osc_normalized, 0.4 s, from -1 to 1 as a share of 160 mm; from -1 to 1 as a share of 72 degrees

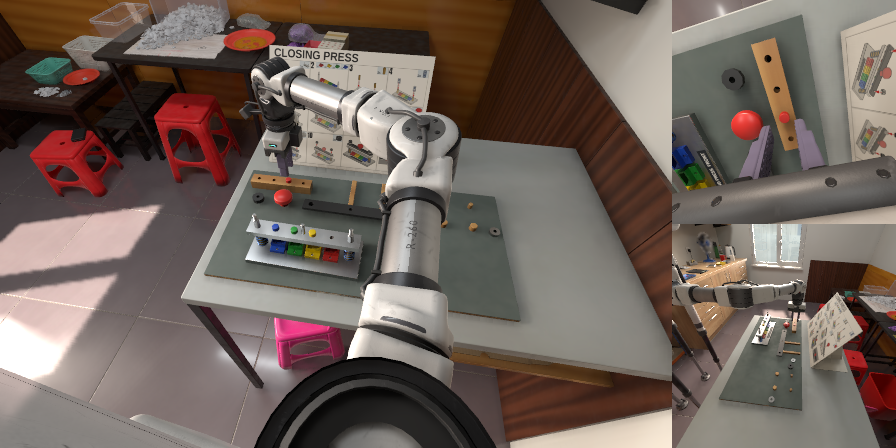R 789 316 885, 0 0 -100, 99 10 0, 27. Base. Camera 243 22 1414, 60 18 -78, 29 -96 0

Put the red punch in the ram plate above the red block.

[0.001, 0.000, -0.037, 0.000, 0.000, 0.000, 0.51, 0.000, 0.000, 0.000]
